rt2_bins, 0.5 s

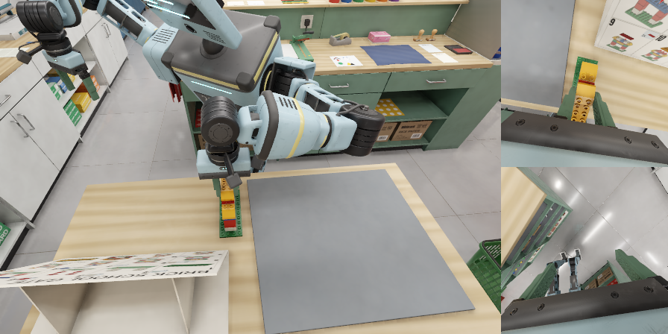R 434 -313 220, 0 0 -100, 0 -100 0, 110. L 498 269 145, 1 0 -100, 56 -83 0, 31. Base. Camera 789 495 625, -60 -33 -73, -49 87 0

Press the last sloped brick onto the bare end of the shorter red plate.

0 128 128 128 128 128 128 0 128 128 121 128 128 128 254 128 128 128
